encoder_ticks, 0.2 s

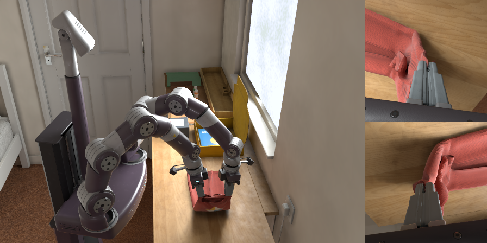R joints -44 15 34 92 -12 28 38, 384 86 152, 21 7 -98, -26 96 2, 2. L joints -9 28 25 80 1 48 -146, 495 114 152, -3 0 -100, 43 -90 -1, 3. Torso joints 744. Base. Camera 541 -1095 1209, -17 84 -51, 98 20 0
1549,2219,2434,3095,1915,2368,2485,2,1947,2364,2333,2962,2059,2595,381,3,744,0,0,2048

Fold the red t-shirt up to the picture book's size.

1542,2222,2433,3090,1909,2374,2497,5,1953,2357,2336,2969,2062,2590,373,0,744,-9,33,2048
